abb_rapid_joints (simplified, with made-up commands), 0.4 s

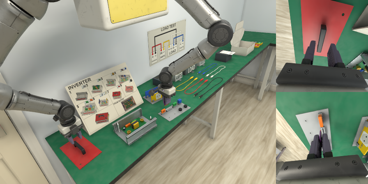R joints -48 20 -18 104 -1 -53 124, 8 -239 86, -1 0 -100, 99 -11 -1, 8. L joints 24 50 -103 99 19 -47 -91, 164 285 81, -1 0 -100, 7 -100 0, 34. Torso joints 682. Base. Camera -550 444 694, 66 -55 -52, -68 -72 -10
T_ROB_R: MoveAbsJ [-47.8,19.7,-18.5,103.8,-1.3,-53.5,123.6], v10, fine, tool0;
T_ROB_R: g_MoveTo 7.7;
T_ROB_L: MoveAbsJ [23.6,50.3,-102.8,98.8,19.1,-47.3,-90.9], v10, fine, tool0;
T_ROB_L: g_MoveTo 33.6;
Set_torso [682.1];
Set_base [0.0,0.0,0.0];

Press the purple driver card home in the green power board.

T_ROB_R: MoveAbsJ [-48.3,10.4,-24.3,108.2,-13.6,-61.0,125.5], v300, fine, tool0;
T_ROB_R: g_MoveTo 0.0;
Set_base [0.0,0.1,0.0];
